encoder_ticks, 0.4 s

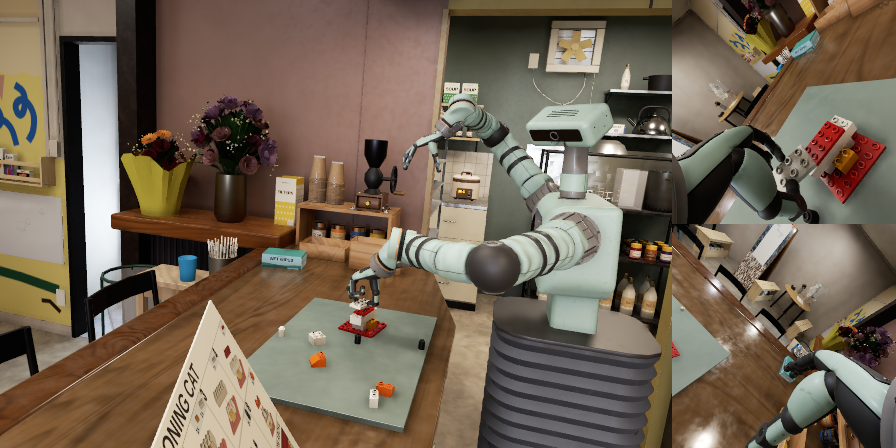R joints 131 65 -81 107 -115 106 -142, 420 -103 421, 0 0 -100, 100 0 0, 81, tips 13 -10 103, 18 89 104, 3 90 105. L joints 55 77 -56 117 75 -63 61, 489 254 97, 3 -1 -100, -95 30 -3, 17, tips 14 -18 91, 15 -58 92, 5 -38 53. Torso joints 311. Base. Camera 216 1400 526, 29 -94 -19, -95 -31 6
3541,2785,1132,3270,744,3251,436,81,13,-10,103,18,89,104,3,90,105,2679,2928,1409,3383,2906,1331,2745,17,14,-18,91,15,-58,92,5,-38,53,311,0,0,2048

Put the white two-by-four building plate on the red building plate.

3542,2785,1132,3272,745,3252,437,81,13,-10,103,18,89,104,3,90,105,2716,2810,1379,3395,2831,1193,2949,1,14,-25,88,16,-48,88,5,-38,53,311,0,0,2048
